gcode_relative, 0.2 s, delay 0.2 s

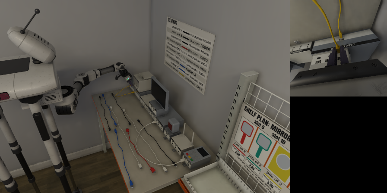R 826 451 924, 42 -1 -91, 0 100 -1, 11. Base. Camera 290 -1094 1850, 34 77 -55, 92 -40 0

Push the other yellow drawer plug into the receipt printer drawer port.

G91 G1 X8.3 Y-0.5 Z0.1 A0.0 B0.0 C0.0 S0.0
